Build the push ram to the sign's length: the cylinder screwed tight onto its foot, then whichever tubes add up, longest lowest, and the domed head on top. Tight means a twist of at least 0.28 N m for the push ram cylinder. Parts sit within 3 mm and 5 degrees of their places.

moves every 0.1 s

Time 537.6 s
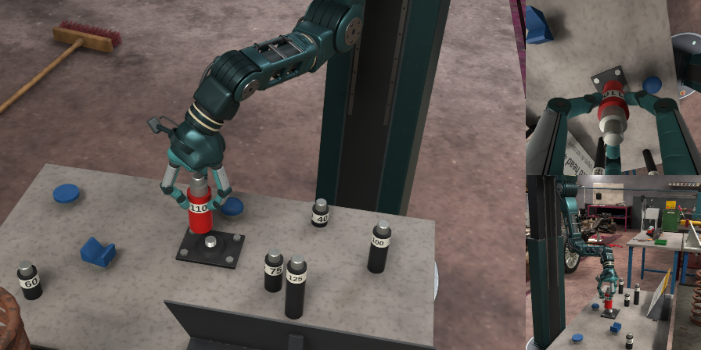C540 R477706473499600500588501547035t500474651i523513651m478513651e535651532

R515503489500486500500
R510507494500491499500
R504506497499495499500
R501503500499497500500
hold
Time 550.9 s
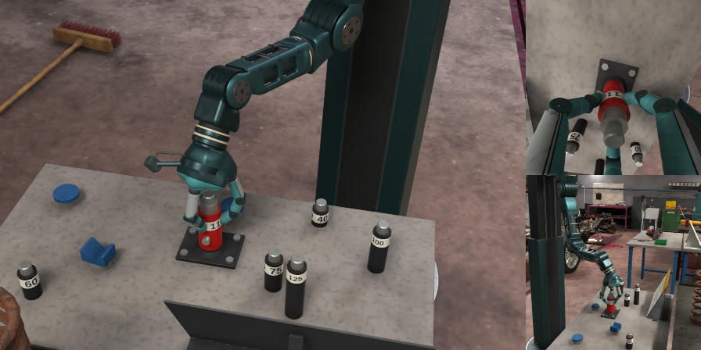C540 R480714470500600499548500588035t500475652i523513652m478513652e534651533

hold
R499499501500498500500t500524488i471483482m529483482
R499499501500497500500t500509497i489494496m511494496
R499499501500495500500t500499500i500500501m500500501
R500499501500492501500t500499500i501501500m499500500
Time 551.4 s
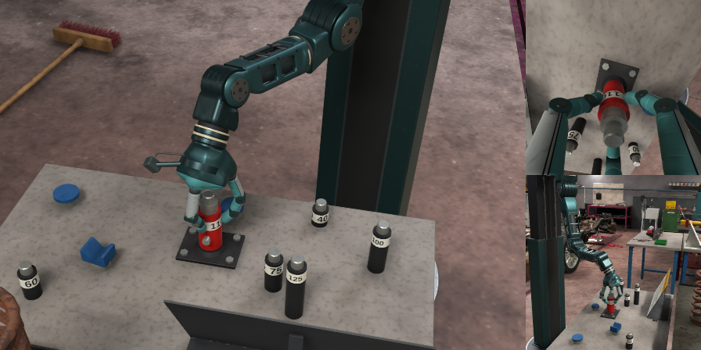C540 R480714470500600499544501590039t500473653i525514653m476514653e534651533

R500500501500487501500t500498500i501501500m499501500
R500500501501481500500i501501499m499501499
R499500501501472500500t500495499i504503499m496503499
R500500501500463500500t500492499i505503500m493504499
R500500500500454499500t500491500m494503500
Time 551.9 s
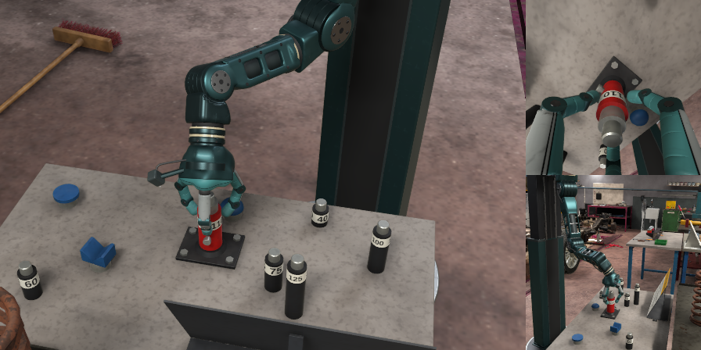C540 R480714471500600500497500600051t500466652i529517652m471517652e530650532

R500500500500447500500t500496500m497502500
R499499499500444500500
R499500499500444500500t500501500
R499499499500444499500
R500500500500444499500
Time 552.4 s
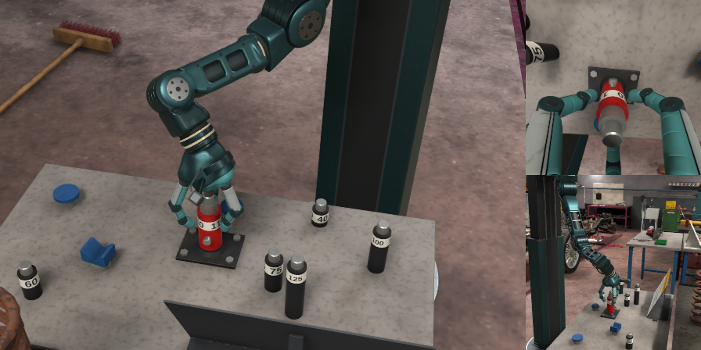C540 R480714471500600500414500551055t500464652i530517652m469518652e516642522

R500499499500444500500
R500499499500444500500
R500499499501445500500
R501499500501445500500
R501500500500444500500
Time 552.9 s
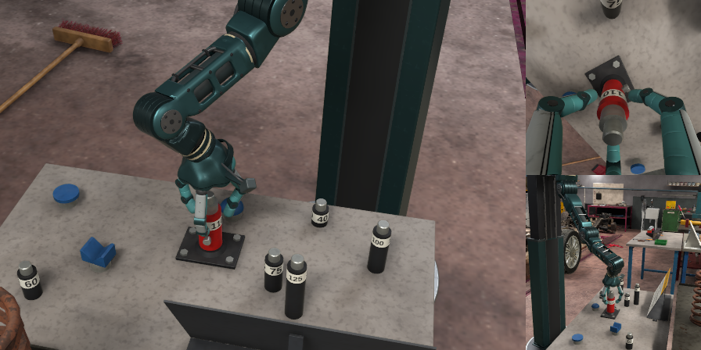C540 R480714471500600500411500454055t500464652i530517652m469518652e506629506

R501500500500444500500
R501499499500444500500
R501499499501444500500
R501500500501447500500
R500500500500451501500
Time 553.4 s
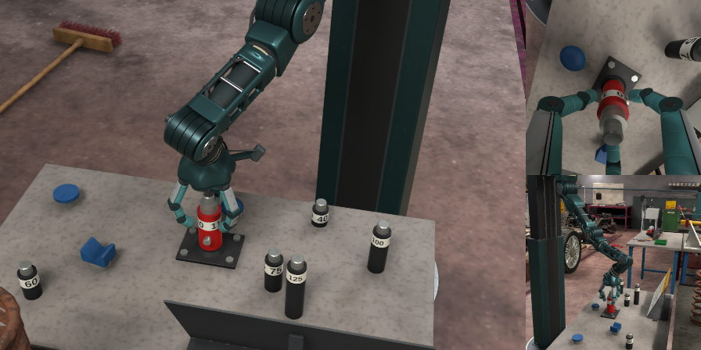C540 R480714470500600500490500401055t500464652i530517652m469518652e513629501

R500500501500461501500
R501500501500471500500
R500500500500478500500
R500500500500483500500
R500500500500490500500
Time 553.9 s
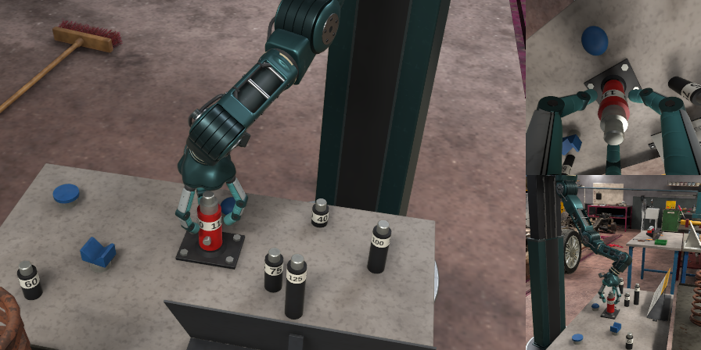C540 R480714471500600500535500406055t500464652i530517652m469518652e521637506

hold
R500500500500500501500
hold
Rt500502500i498499500m502499500
R500500500500502500500t500508500i493496500m507496500
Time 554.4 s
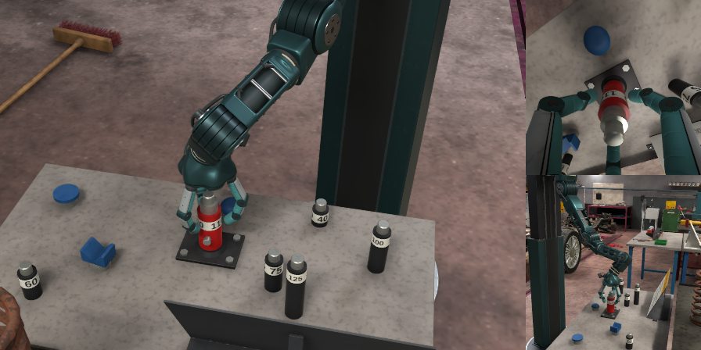C540 R480714471499600500536500407054t500464652i530517652m469518652e521638507

R500500500500503500500t500511500i490494500m510494500
R500500500500505500500t500511500m510494500
R500500500500507500500t500507498i490494496m510494497
R500500500500513500500t500516492i476486486m522487487
R500501500500519499500t500526485i465480475m533481476
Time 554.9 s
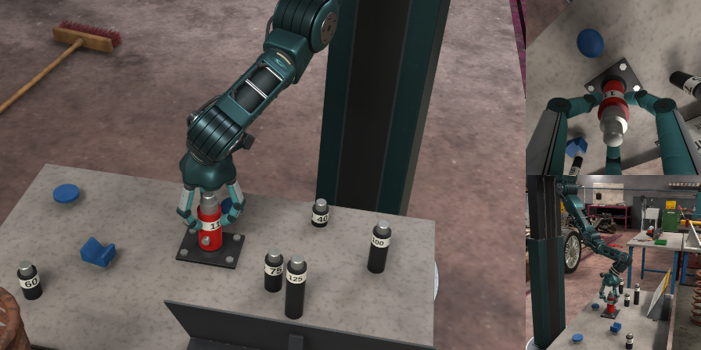C540 R480714471499600500524500403037t500473652i523514652m477514652e520636505

R499500500500528499500i467481477m532481477
R500499500500537500500t500526486i466480476m533481477
R500499500500546500500t500529483i462478471m536479473
R499499500500552500500t500530483m537479472
R499499500500555500500
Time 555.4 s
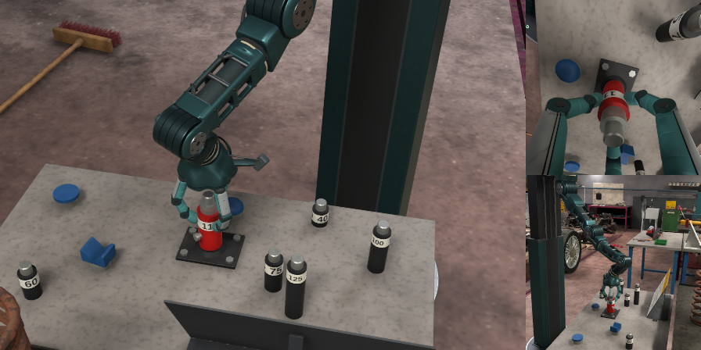C540 R480714471500600500447500415035t500474651i523513652m478513651e509627500

R499499500500556500500i461478470
R499499500500556500500
R499499500500556500500
R499499500499556500500
R499499500499557501500
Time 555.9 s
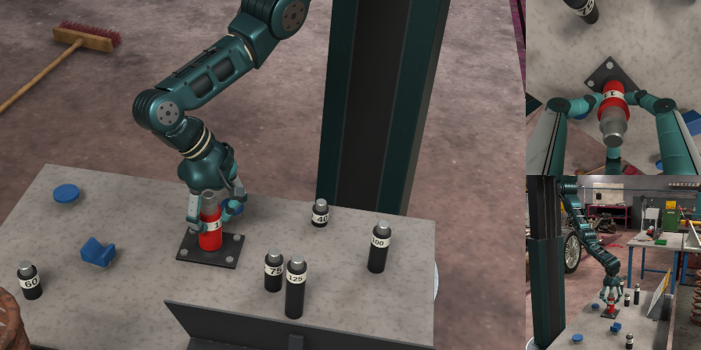C540 R480714471501600500400501500035t500474651i523513651m478513651e507632510

R499499500500556501500
R499499501500556500500
R499499501499556500500
R499499501499556501500
R499499501500556501500
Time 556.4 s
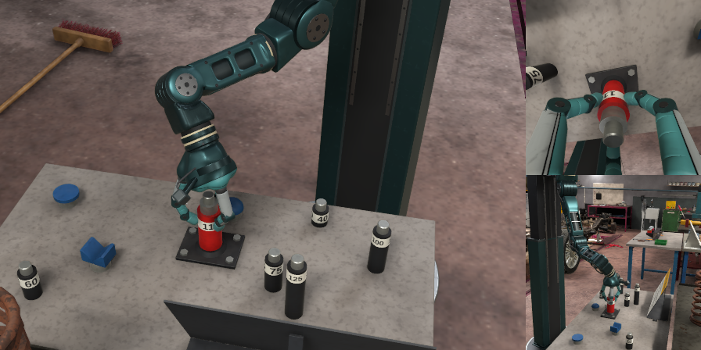C540 R480714470501600500447500585035t500474651i523513651m478513651e519645525

R499499501500556501500
R499499501500554501500
R500499501500549501500
R500499501500539501500
R500499501500529501500
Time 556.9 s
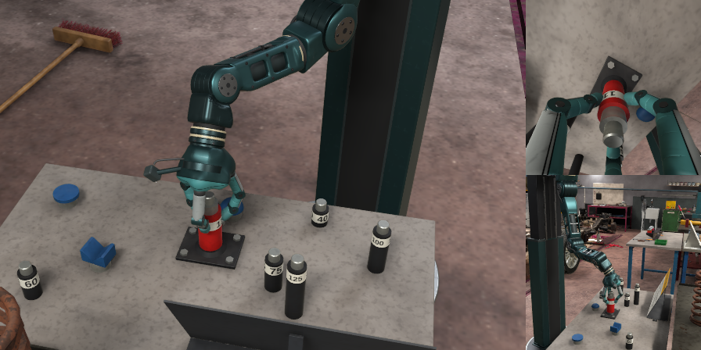C540 R480715470501600500528500596035t500474651i523513651m478513651e531650532

R500498501500522502500
R499498501500518501500
R499498500500510501500
hold
hold
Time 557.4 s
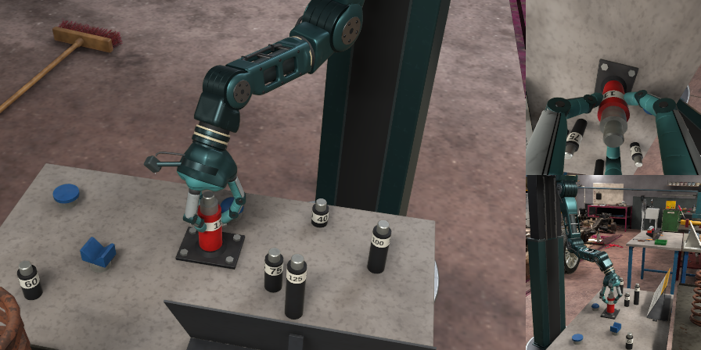C540 R480715470500600500547500588035t500474651i523513651m478513651e534651533

R499499501500499500500t500523488i469482480m530483481
R500499501500498500500t500508497i488493495m511494495
R500498501500496500500t500499500i500500501m500500501
R499499501500493500500t500499500i501500500m499500500
R499499500500487500500t500499500i501501500m499501500
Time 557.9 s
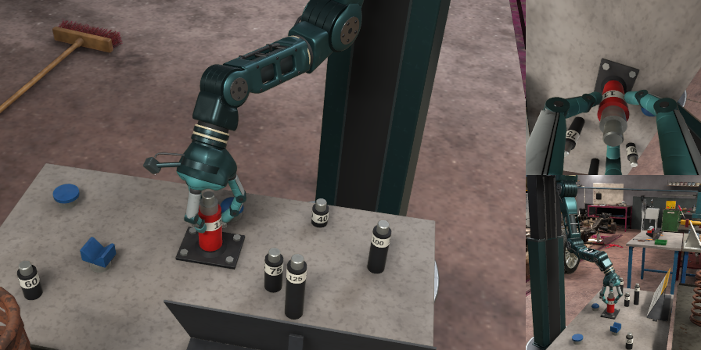C540 R480714470500600500540500592040t500472651i524514652m475514652e534651533

R500500501500480500500t500499499i501501499m499501499
R500500501500472500500t500495500i505503500m496502500
R500500501500464500500t500493501i506503500m495503500
R500500500500454500500t500493501
R500500500500447500500t500497501
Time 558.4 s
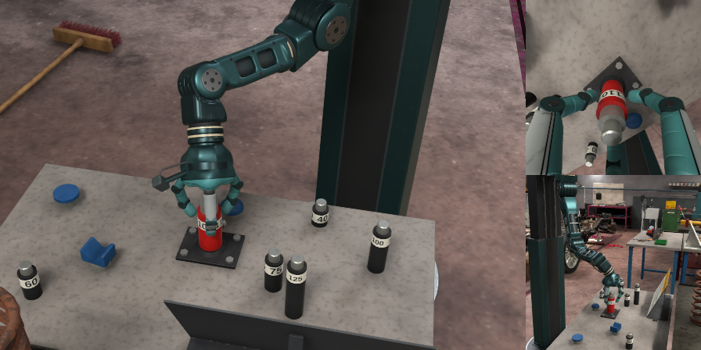C540 R480714471500600500478500597053t500465652i530517652m470517652e528649531

R500500499500444500500
R499500499500444500500
R499499499500444499500
R500499500501444499500
R500499500501444500500
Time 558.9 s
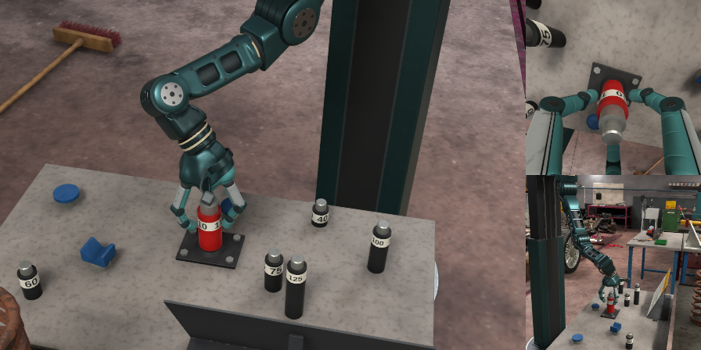C540 R480714471500600500409500542054t500465652i531518652m469518652e513640519

R500500499500444500500
R500499499500444500500
R501499500500444500500
R501499500501444500500
R501500499501446500500
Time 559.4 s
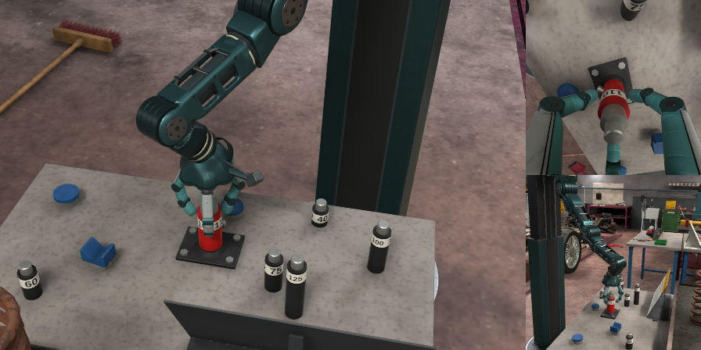C540 R480714471500600500422500437054t500465652i531518652m469518652e506627504

R501500499500455500500
R501500500500466500500
R500499500500476500500
R500500500500483500500
R500500500500490500500
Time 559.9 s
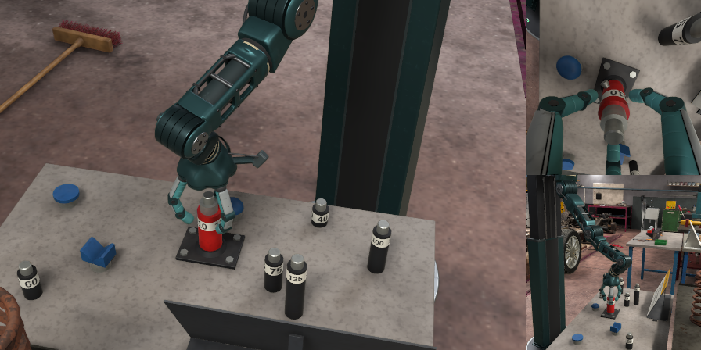C540 R480714471500600500463500407054t500465652i531518652m469518652e510627501

hold
hold
hold
R500500500500502500500t500505500i496498500m504498500
R500500500500503500500t500511500i491495500m509495500
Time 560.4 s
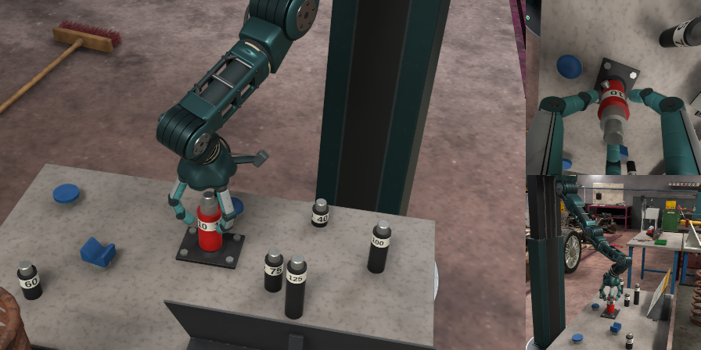C540 R480714471500600500463500407050t500467652i529517652m471517652e510628501

R500500500500505500500t500512500i490494500m510494500
R500500500500507500500t500503499i496498499m504498499
R500500500500513500500t500514494i482490492m517490492
R499500500500519500500t500526486i468481479m532482479
R499500500500528500500t500530483i464479474m536479475
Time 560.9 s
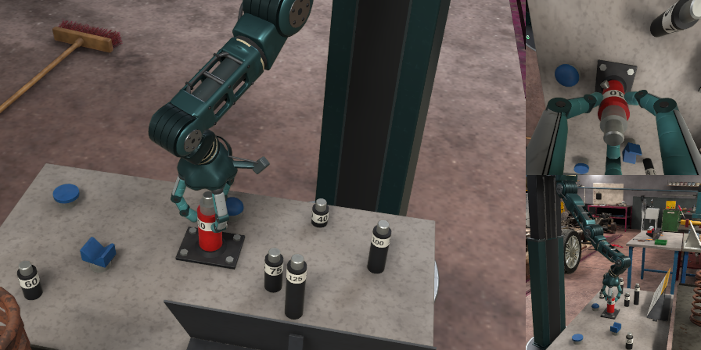C540 R480714471500600500442500418036t500474652i523513652m478513651e508626500

R500499500500537500500t500523488i471483482m528484483
R499499500500546500500t500526487i468481479m531482480
R499499500500552500500t500529484i464479475m534480476
R499499500500556500500t500532481i461477470m538478471
R499499500499556500500
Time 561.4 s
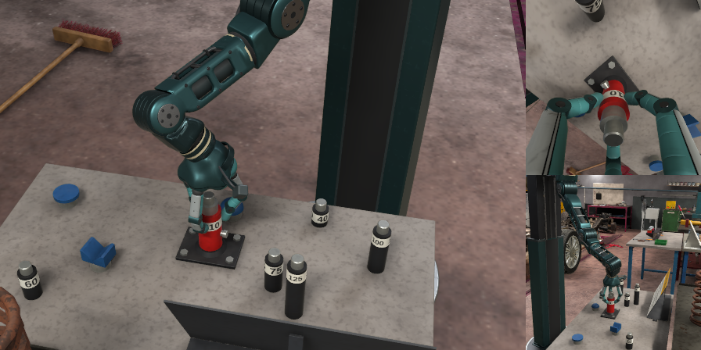C540 R480714471501600501400501493035t500474651i523513651m478513651e507631509

R499499500499556500500
R499499500500556501500i462477471m537478472
R499499500500556501500
R499499501499556500500
R499499501499557500500
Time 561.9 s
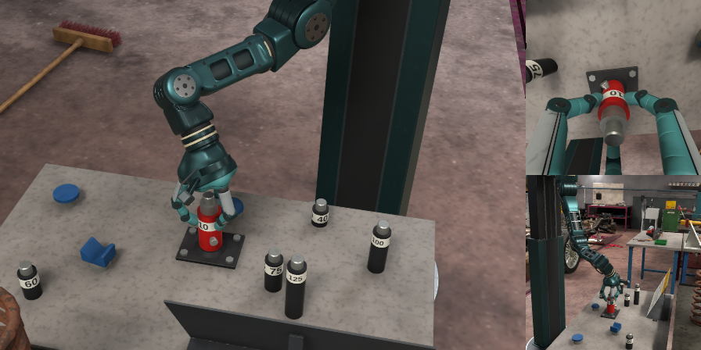C540 R480714470501600500441501581035t500474651i523513651m478513651e518644524

R499499501500557500500
R499499501500556501500
R499499501500553501500
R499499501500544501500
R499498501500534501500
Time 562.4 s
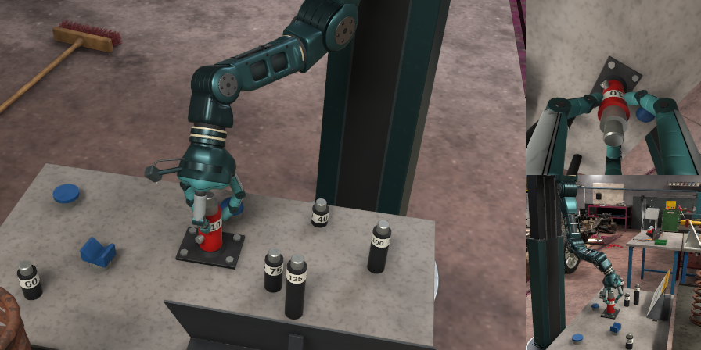C540 R480715470501600500527500596035t500475651i523513651m478513651e532650533

R499498501500525501500
R499498501500518501500
R499498501500510501500
hold
hold
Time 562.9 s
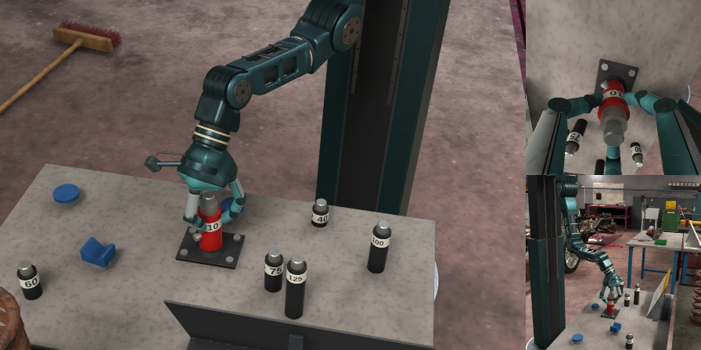C540 R480715470500600499548501588035t500475651i523513651m478513651e534651534

R499498501500499500500t500525488i469481481m530482481
R499498501500497500500t500509496i488493495m511493495
R499499501500495500500t500499500i500500501m500500501
R499499501500493500500t500499500i501500500m499500500
R499499501500487500500t500499500i501501500m499501500
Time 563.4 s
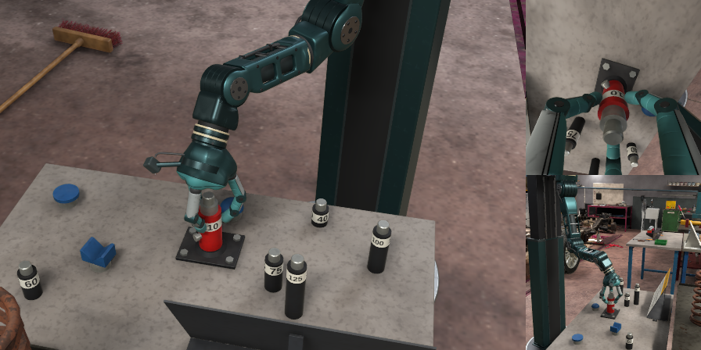C540 R480714470500600499541501591040t500472652i525514652m475514652e534651533

R500500501501481500500t500498499i501501499m499501499
R500501501501472500500t500494500i505503500m496502500
R500501501501464500500t500493500m495503499
R500500500500455500500t500495501m495503500
R500500500500449500500i503502501
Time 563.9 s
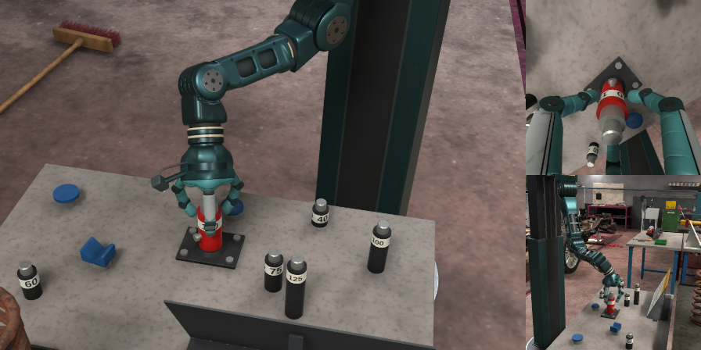C540 R480714471500600500489500599052t500466652i529517652m470517652e528649531

R500499499500447500500t500499501m499501501
R500499499500450499500i501501500
R500499500500459499500
R500500500500469499500
R500500500500477500500
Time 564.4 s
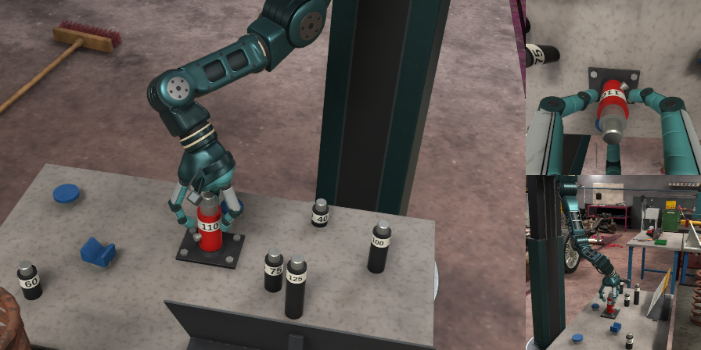C540 R480714471501600500418501558055t500465653i531518652m469518653e516643522

R500499500500483500500
R500500500500491500500
hold
hold
R500499500500500500500
hold
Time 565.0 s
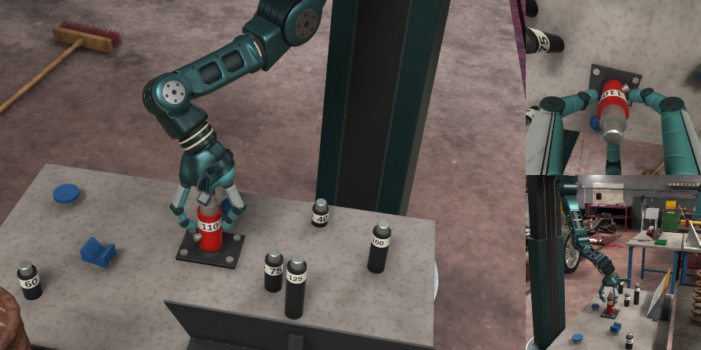C540 R480714471500600500412501548055t500465653i531518652m469518653e514641520

Rt500503500i498499500m503499500
R500500500500501500500t500509500i493496500m507496500
R499500500500503500500t500512500i490494500m510494500
R499500500500505500500t500502500i498499500m502499500
R500500500500507500500t500509496i489494495m512493495
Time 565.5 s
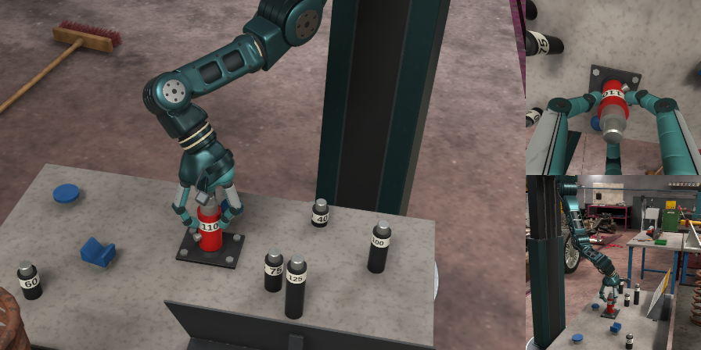C540 R480714471501600500414501551040t500472653i524514653m476514653e514641520

R500500500500512500500t500522489i475485485m526485485
R500500500500518500500t500534481i462478472m538478472
R500500500500524500500t500533481i462478472m538478471
R500499500500527500500
R500499500500529500500
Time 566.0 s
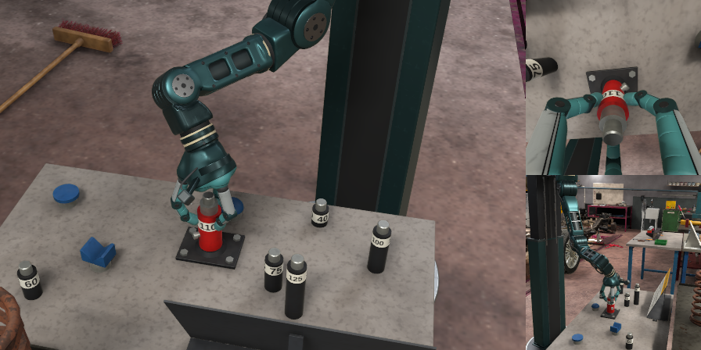C540 R480714471501600500436501577035t500474651i522513651m477513651e519645525

R500499500500529500500
R500500500500496500500m538478471
hold
hold
hold
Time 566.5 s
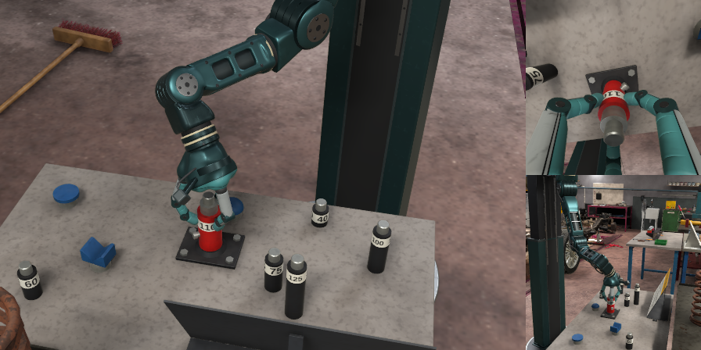C540 R480714470501600500439500579035t500475651i523513651m477513651e519645525

hold
R499500501500505500500
R499500501500510500500
R500500501500512500500
R500500501500513500500
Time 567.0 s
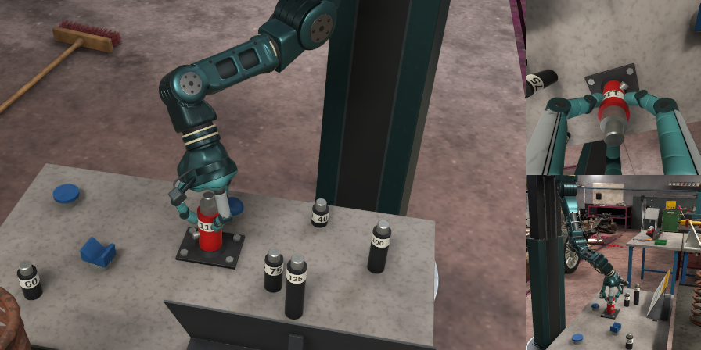C540 R480714470500600500447500585035t500475651i523513651m477513651e521646526

R500500500500498500500
Rt500530483m539478470
hold
hold
hold
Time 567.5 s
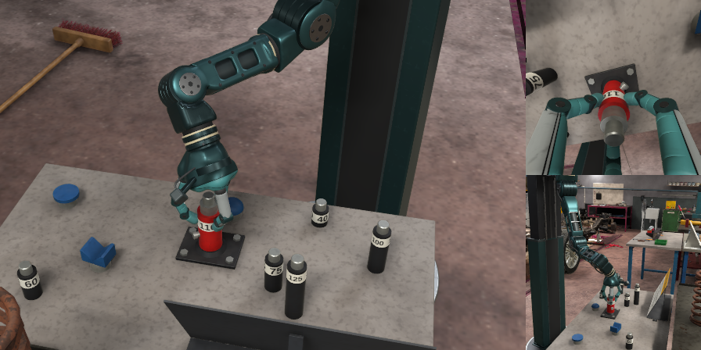C540 R480714470500600500444500583035t500475651i523513651m477513651e520646526

R500499501t500519491i475486486m526485485
R500498501t500503499i495497499m505497499
R500497500t500499500i501500500m499500500
R500496500t500499500
R500491500500503500500t500499499i501501499m499500499
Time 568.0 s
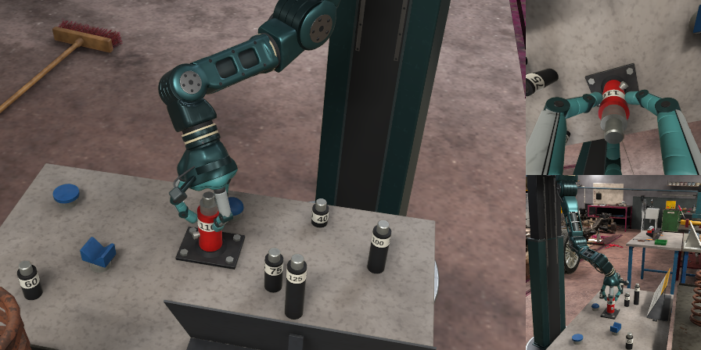C540 R480714470500600500445500584040t500473651i525514652m475515652e521646526

R500483501500504500500t500498499i501501499m499501499
R500470500499507500500t500492500i506504500m493504500
R501461500500510500500t500483501i513507501m488507501
R509460499500510500500t500483502i514508501m487508501
R520465497500507500500t500489501i510506501
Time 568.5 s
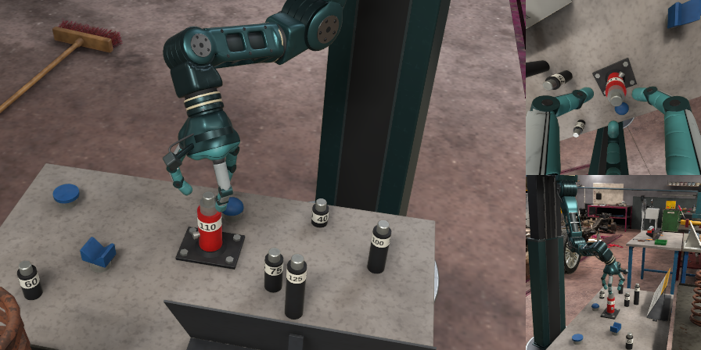C540 R482696470500600499458500591070t500456652i537521652m463521652e524647528

R535476495
R547486493
R555496492
R556502492500499500500
R556507492500498499500
